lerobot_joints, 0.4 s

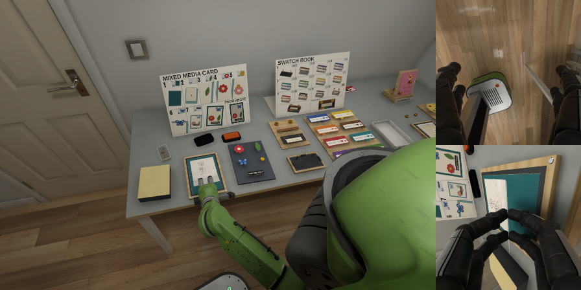R joints -23 -36 25 103 124 61 35, 471 -167 849, 78 -21 -59, -57 15 -81, 0, tips 18 -6 146, 18 5 146, -18 6 146, -18 -6 146. L joints 49 -20 87 49 125 145 -128, 363 511 986, 8 3 -100, 93 -37 6, 126, tips 18 74 147, 18 -74 147, -18 -74 147, -18 74 147. Torso joints 742. Base. Head -27 51. Camera 99 -33 1583, 56 -29 -78, -45 -89 0
{"right_j1.pos": -23.2, "right_j2.pos": -36.1, "right_j3.pos": 25.2, "right_j4.pos": 103.2, "right_j5.pos": 124.0, "right_j6.pos": 61.5, "right_j7.pos": 34.8, "right_grip.pos": 0, "right_thumb_x.pos": 18.3, "right_thumb_y.pos": -6.3, "right_thumb_z.pos": 146.1, "right_index_x.pos": 18.4, "right_index_y.pos": 5.3, "right_index_z.pos": 145.7, "right_middle_x.pos": -18.4, "right_middle_y.pos": 5.9, "right_middle_z.pos": 145.6, "right_ring_x.pos": -18.4, "right_ring_y.pos": -5.8, "right_ring_z.pos": 146.4, "left_j1.pos": 49.2, "left_j2.pos": -20.1, "left_j3.pos": 86.6, "left_j4.pos": 49.2, "left_j5.pos": 124.8, "left_j6.pos": 144.7, "left_j7.pos": -127.6, "left_grip.pos": 100, "left_thumb_x.pos": 18.4, "left_thumb_y.pos": 74.0, "left_thumb_z.pos": 146.6, "left_index_x.pos": 18.4, "left_index_y.pos": -74.1, "left_index_z.pos": 146.5, "left_middle_x.pos": -18.4, "left_middle_y.pos": -74.1, "left_middle_z.pos": 146.5, "left_ring_x.pos": -18.4, "left_ring_y.pos": 74.1, "left_ring_z.pos": 146.5, "t1.pos": 742.1, "forward.pos": 0.0, "left.pos": 0.0, "turn_left.pos": 0.0, "pan.pos": -27.0, "tilt.pos": 51.0}

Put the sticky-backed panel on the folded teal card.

{"right_j1.pos": -22.4, "right_j2.pos": -35.8, "right_j3.pos": 25.8, "right_j4.pos": 102.7, "right_j5.pos": 126.4, "right_j6.pos": 62.6, "right_j7.pos": 32.4, "right_grip.pos": 0, "right_thumb_x.pos": 18.3, "right_thumb_y.pos": 2.0, "right_thumb_z.pos": 142.1, "right_index_x.pos": 18.4, "right_index_y.pos": -7.1, "right_index_z.pos": 139.7, "right_middle_x.pos": -18.4, "right_middle_y.pos": -4.5, "right_middle_z.pos": 141.2, "right_ring_x.pos": -18.4, "right_ring_y.pos": 6.6, "right_ring_z.pos": 140.5, "left_j1.pos": 49.2, "left_j2.pos": -20.0, "left_j3.pos": 86.6, "left_j4.pos": 49.2, "left_j5.pos": 124.8, "left_j6.pos": 144.7, "left_j7.pos": -127.6, "left_grip.pos": 100, "left_thumb_x.pos": 18.4, "left_thumb_y.pos": 74.0, "left_thumb_z.pos": 146.6, "left_index_x.pos": 18.4, "left_index_y.pos": -74.1, "left_index_z.pos": 146.5, "left_middle_x.pos": -18.4, "left_middle_y.pos": -74.1, "left_middle_z.pos": 146.5, "left_ring_x.pos": -18.4, "left_ring_y.pos": 74.1, "left_ring_z.pos": 146.5, "t1.pos": 742.1, "forward.pos": 0.1, "left.pos": 0.0, "turn_left.pos": 0.0, "pan.pos": -26.9, "tilt.pos": 51.0}
